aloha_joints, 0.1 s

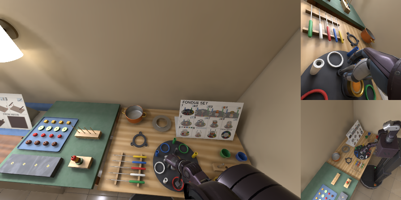R joints -34 19 -3 108 31 -37 -25, 250 -181 74, 0 1 -100, 91 41 1, 28, tips 12 19 104, 20 60 105, 5 60 105, -8 34 55, -18 33 50. Torso joints 903. Base. Head -17 47. Camera 125 -26 824, 65 -20 -73, -29 -96 0
[-0.600, 0.338, -0.049, 1.888, 0.541, -0.644, -0.431, 0.35, 0.012, 0.019, 0.104, 0.020, 0.060, 0.105, 0.005, 0.060, 0.105, -0.008, 0.034, 0.055, -0.018, 0.033, 0.050, 0.903, 0.000, 0.000, 0.000, -0.299, 0.821]

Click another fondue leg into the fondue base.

[-0.601, 0.329, -0.046, 1.895, 0.522, -0.653, -0.429, 0.35, 0.012, 0.019, 0.104, 0.020, 0.060, 0.105, 0.006, 0.060, 0.105, -0.008, 0.033, 0.055, -0.017, 0.032, 0.050, 0.903, 0.000, 0.000, 0.000, -0.299, 0.822]
